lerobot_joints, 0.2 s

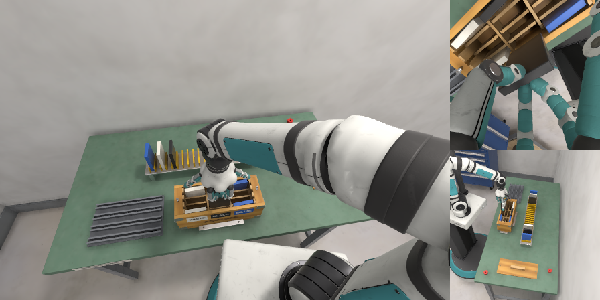R joints -46 -7 134 0 53 -150, 302 248 247, 1 0 -100, -96 -27 -1, 11, tips 0 -13 146, 100 -33 140, 8 11 146, -8 11 146, -100 -32 140. Torso joints 667. Base. Camera 15 197 826, 61 7 -79, 12 -99 0
{"j1.pos": -45.7, "j2.pos": -7.1, "j3.pos": 133.7, "j4.pos": -0.2, "j5.pos": 52.9, "j6.pos": -149.6, "grip.pos": 7, "thumb_x.pos": 0.0, "thumb_y.pos": -13.3, "thumb_z.pos": 146.4, "index_x.pos": 99.9, "index_y.pos": -32.7, "index_z.pos": 140.0, "middle_x.pos": 7.7, "middle_y.pos": 11.3, "middle_z.pos": 146.2, "ring_x.pos": -7.7, "ring_y.pos": 11.1, "ring_z.pos": 146.0, "little_x.pos": -99.7, "little_y.pos": -32.3, "little_z.pos": 140.2, "t1.pos": 666.9, "forward.pos": 0.0, "left.pos": 0.0, "turn_left.pos": 0.0}

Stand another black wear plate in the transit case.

{"j1.pos": -45.9, "j2.pos": -6.3, "j3.pos": 133.9, "j4.pos": -0.7, "j5.pos": 52.3, "j6.pos": -150.7, "grip.pos": 0, "thumb_x.pos": 0.0, "thumb_y.pos": 2.1, "thumb_z.pos": 136.7, "index_x.pos": 99.7, "index_y.pos": -32.6, "index_z.pos": 140.4, "middle_x.pos": 3.6, "middle_y.pos": -1.5, "middle_z.pos": 139.3, "ring_x.pos": -3.3, "ring_y.pos": -1.4, "ring_z.pos": 139.1, "little_x.pos": -99.6, "little_y.pos": -32.2, "little_z.pos": 140.6, "t1.pos": 666.9, "forward.pos": -0.2, "left.pos": 0.2, "turn_left.pos": 0.0}
